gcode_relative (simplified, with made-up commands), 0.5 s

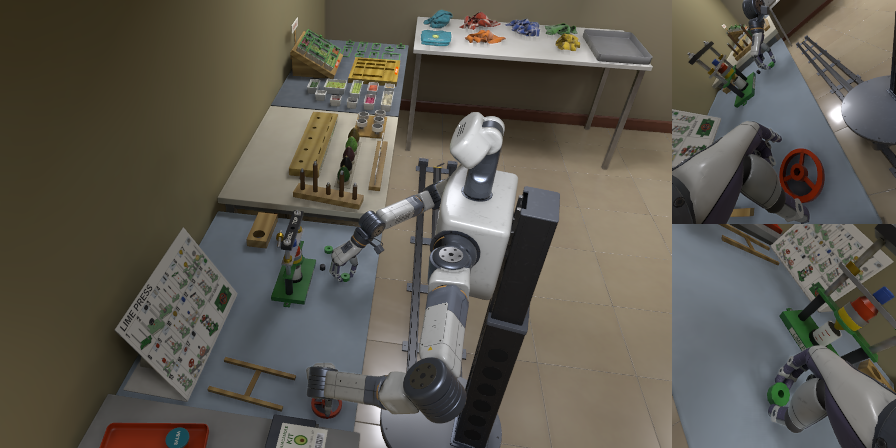R 435 -98 774, 0 0 -100, 76 65 0, 26, tips 15 20 124, 24 62 125, 6 61 125, -10 40 65, -21 39 58. L 316 398 815, 0 0 -100, -36 93 0, 69, tips 15 11 123, 15 -104 124, 6 -44 74, -10 -40 66, -22 -39 59. Base. Camera 26 1223 2088, 25 -75 -62, -94 -33 2

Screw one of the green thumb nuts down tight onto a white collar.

T1 G91 G1 X0.3 Y0.3 Z39.2 A0.0 B0.0 C0.0 S9.9
T1 M100 (thumb) 1.0 4.5 -1.1
T1 M100 (index) 0.1 -4.0 -0.5
T1 M100 (middle) 0.3 -3.7 -0.8
T1 M100 (ring) 0.2 -0.1 -3.9
T1 M100 (little) 0.9 1.0 -2.4
T2 G91 G1 X0.0 Y0.0 Z0.0 A0.0 B0.0 C0.0 S69.4
